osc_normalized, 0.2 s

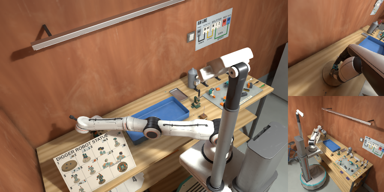R 749 489 122, 33 20 -92, 36 -93 -7, 6, tips 22 47 176, 23 85 178, 9 64 89, -14 61 80, -31 59 72. Base. Camera -339 650 1251, 66 -37 -65, -58 -81 -12

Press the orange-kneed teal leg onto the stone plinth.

[-0.001, 0.001, -0.021, 0.000, 0.000, 0.000, 1.00, 0.000, 0.000, 0.000, 0.000, 0.000, 0.000, 0.000, 0.000, 0.000, 0.000, 0.000, 0.000, 0.000, 0.000, 0.000, 0.000, 0.000, 0.000]
